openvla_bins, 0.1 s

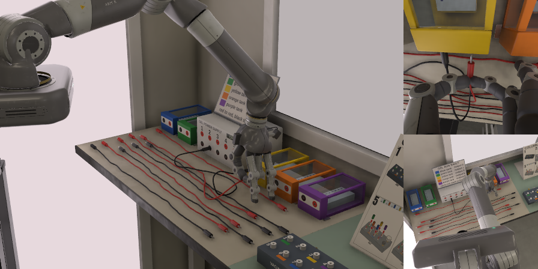R 125 133 1774, -15 92 37, 52 39 -76, 0, tips 0 -13 158, 30 95 176, 0 8 160, -30 95 176. Base. Camera 1590, -1 -93 -36

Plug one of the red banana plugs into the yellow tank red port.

128 128 128 128 128 128 0 128 128 128 128 128 128 128 128 128 128 128 128 128 128 128
